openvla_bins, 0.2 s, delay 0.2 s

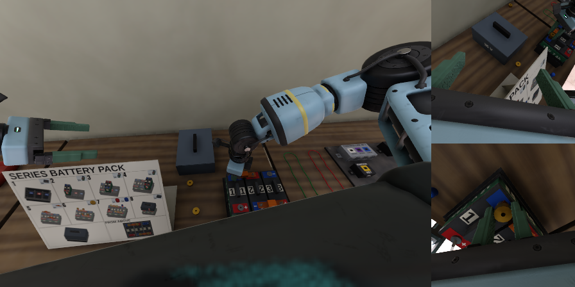R 74 117 547, 0 65 76, 34 -71 61, 25. L -340 -9 379, 64 -1 77, 62 60 -51, 110. Base. Camera 614, 0 -66 -75

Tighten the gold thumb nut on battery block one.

128 128 128 128 81 74 87 128 128 128 128 128 128 255 128 128 128
